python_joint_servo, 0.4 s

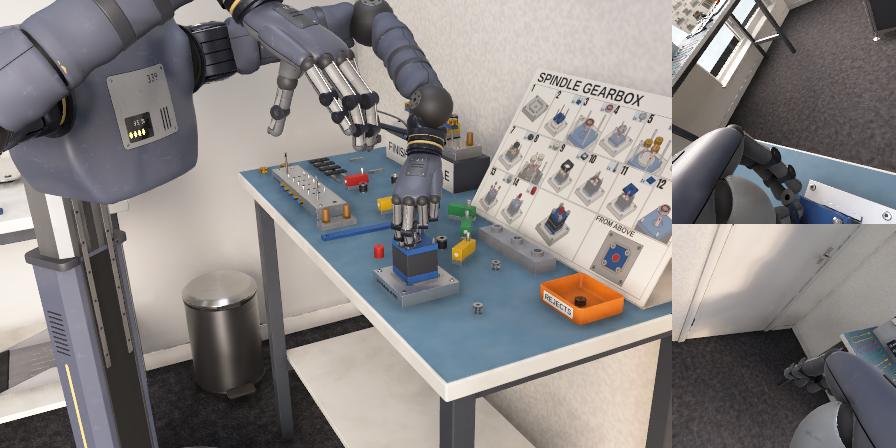R joints 99 43 -67 103 -109 98 -126, 559 -183 383, 0 0 -100, 100 0 0, 96, tips 15 -12 123, 21 106 124, 4 106 125, -13 107 122, -28 104 102. L joints 100 51 -118 101 122 -41 -50, 503 162 108, 0 1 -100, -17 99 1, 6, tips 15 -35 124, 24 -55 125, 6 -57 125, -10 -43 56, -22 -42 50. Torso joints 745. Base. Camera 939 -806 575, -47 80 -38, 87 49 -5
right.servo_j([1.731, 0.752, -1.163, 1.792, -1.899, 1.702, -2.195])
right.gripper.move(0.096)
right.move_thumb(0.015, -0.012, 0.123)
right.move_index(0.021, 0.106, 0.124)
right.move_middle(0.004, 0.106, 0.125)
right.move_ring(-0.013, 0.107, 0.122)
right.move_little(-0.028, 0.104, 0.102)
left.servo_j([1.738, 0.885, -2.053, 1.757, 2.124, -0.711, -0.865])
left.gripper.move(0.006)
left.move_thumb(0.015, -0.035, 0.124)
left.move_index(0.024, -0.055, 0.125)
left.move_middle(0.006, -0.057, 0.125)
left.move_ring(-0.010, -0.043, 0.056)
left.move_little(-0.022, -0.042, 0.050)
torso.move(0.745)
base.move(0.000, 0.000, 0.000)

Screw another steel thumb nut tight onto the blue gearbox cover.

right.servo_j([1.732, 0.753, -1.163, 1.792, -1.897, 1.702, -2.196])
left.servo_j([1.604, 0.672, -1.882, 1.402, 2.317, -1.310, -1.688])
left.gripper.move(0.000)
left.move_thumb(0.015, -0.045, 0.121)
left.move_index(0.022, -0.048, 0.123)
left.move_middle(0.006, -0.052, 0.123)
left.move_ring(-0.010, -0.043, 0.055)
